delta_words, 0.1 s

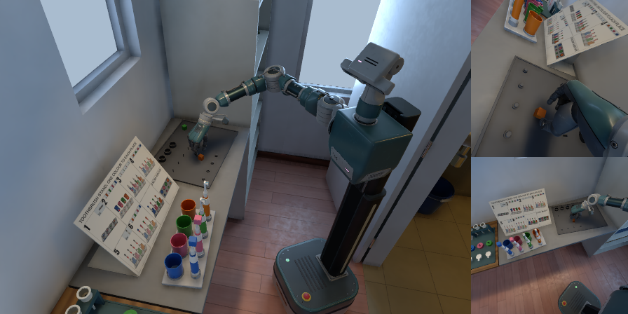R -144 943 1096, 0 100 1, -60 1 -80, 20, tips 15 23 124, 15 71 126, 6 44 74, -10 40 66, -21 39 59. Base. Camera 1002, 2 66 75, 100 -2 0

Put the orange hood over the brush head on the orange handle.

R left 1 down 5 open 1t500500500i500500500m500500500r500500500l501500500 B500500500
